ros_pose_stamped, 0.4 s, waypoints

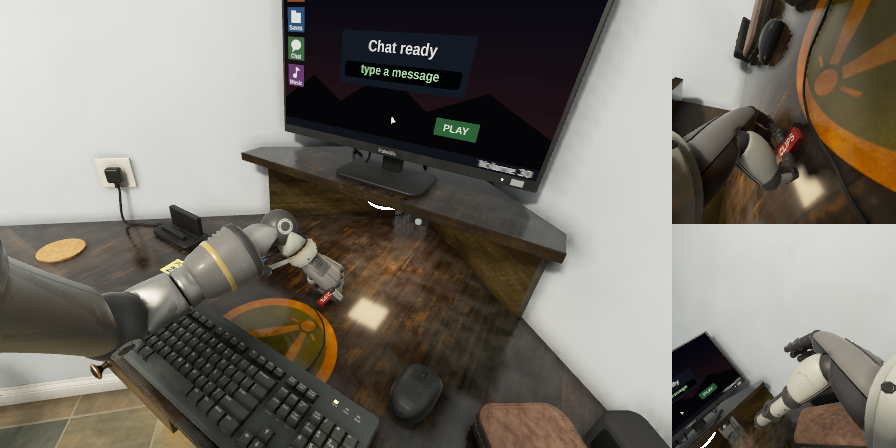R 556 -28 1099, 27 96 -5, 94 -25 22, 81, tips 13 -10 103, 18 89 104, 3 90 105, -11 90 102, -24 88 86. L 542 525 761, 26 26 -93, -70 72 0, 6, tips 15 -26 90, 16 -52 92, 5 -37 57, -8 -34 52, -18 -33 47. Camera 420 -1 1265, 20 84 -50, 98 -20 6
right_pose: {position: {x: 0.5558, y: -0.0276, z: 1.0988}, orientation: {x: -0.527, y: -0.500, z: -0.589, w: 0.354}}
right_gripper: {position: 0.0806}
right_thumb: {thumb_x: 0.0125, thumb_y: -0.0103, thumb_z: 0.1033}
right_index: {index_x: 0.0178, index_y: 0.0890, index_z: 0.1043}
right_middle: {middle_x: 0.0033, middle_y: 0.0896, middle_z: 0.1053}
right_ring: {ring_x: -0.0106, ring_y: 0.0899, ring_z: 0.1022}
right_little: {little_x: -0.0237, little_y: 0.0878, little_z: 0.0858}
left_pose: {position: {x: 0.5418, y: 0.5250, z: 0.7615}, orientation: {x: -0.369, y: 0.910, z: 0.070, w: 0.174}}
left_gripper: {position: 0.0060}
left_thumb: {thumb_x: 0.0148, thumb_y: -0.0256, thumb_z: 0.0903}
left_index: {index_x: 0.0157, index_y: -0.0518, index_z: 0.0916}
left_middle: {middle_x: 0.0052, middle_y: -0.0366, middle_z: 0.0574}
left_ring: {ring_x: -0.0083, ring_y: -0.0337, ring_z: 0.0522}
left_little: {little_x: -0.0179, little_y: -0.0335, little_z: 0.0469}

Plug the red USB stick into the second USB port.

right_pose: {position: {x: 0.5558, y: -0.0277, z: 1.0988}, orientation: {x: -0.527, y: -0.499, z: -0.589, w: 0.354}}
left_pose: {position: {x: 0.5418, y: 0.5249, z: 0.7649}, orientation: {x: -0.369, y: 0.910, z: 0.070, w: 0.173}}
left_gripper: {position: 0.0000}
left_thumb: {thumb_x: 0.0166, thumb_y: -0.0414, thumb_z: 0.0821}
left_index: {index_x: 0.0182, index_y: -0.0358, index_z: 0.0824}
left_middle: {middle_x: 0.0052, middle_y: -0.0366, middle_z: 0.0542}
left_ring: {ring_x: -0.0083, ring_y: -0.0336, ring_z: 0.0492}
left_little: {little_x: -0.0172, little_y: -0.0341, little_z: 0.0440}
